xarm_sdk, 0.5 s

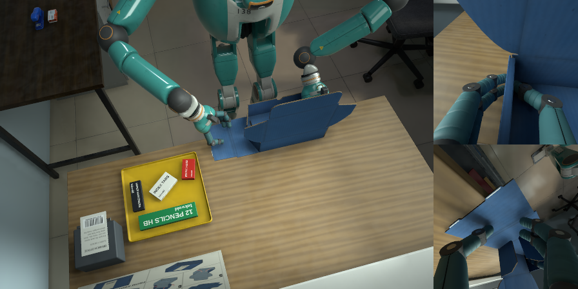R 470 -204 805, 9 50 -86, -84 50 20, 43, tips 0 -29 144, 12 31 146, -12 31 146. L 533 131 815, 79 11 -60, 10 -99 -5, 3, tips 0 17 143, 12 -3 145, -12 -3 146. Base. Camera 1038 -294 1774, -48 5 -88, 22 97 -6
right.set_servo_cartesian([470.2, -203.8, 804.6, 166.8, 27.6, -126.8])
right.set_gripper_position(293)
right.move_thumb(0.0, -29.3, 143.7)
right.move_index(11.5, 31.4, 146.3)
right.move_middle(-11.5, 31.1, 146.2)
left.set_servo_cartesian([533.1, 130.9, 814.6, -175.1, -52.9, 1.6])
left.set_gripper_position(22)
left.move_thumb(0.0, 17.2, 143.5)
left.move_index(11.5, -3.1, 145.0)
left.move_middle(-11.5, -3.2, 146.1)
base.move(0.0, 0.0, 0.0)

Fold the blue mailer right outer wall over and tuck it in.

right.set_servo_cartesian([467.9, -201.6, 795.8, 165.3, 27.1, -127.4])
right.set_gripper_position(363)
right.move_thumb(0.0, -39.8, 147.4)
right.move_index(11.5, 31.8, 146.4)
right.move_middle(-11.5, 31.4, 146.2)
left.set_servo_cartesian([532.4, 132.6, 805.0, -174.3, -54.9, 1.0])
left.set_gripper_position(89)
left.move_thumb(0.0, 23.2, 143.8)
left.move_index(11.5, -8.9, 145.6)
left.move_middle(-11.5, -9.0, 146.7)
base.move(0.0, 0.1, 0.0)
